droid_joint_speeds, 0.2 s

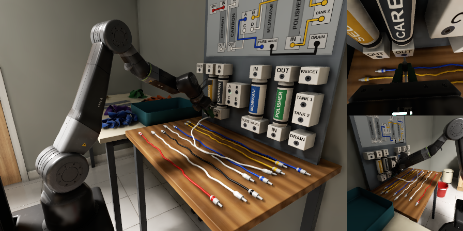R joints -17 35 79 -23 30 33, 723 100 890, 63 0 -77, 0 -100 1, 12. Torso joints 273. Base. Camera 95 -628 1171, 47 83 -29, 87 -50 -1

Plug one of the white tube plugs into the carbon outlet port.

[0.02, 0.07, -0.13, 0.09, 0.04, -0.09, 1.00, 0.000, 0.000, 0.000, 0.00]
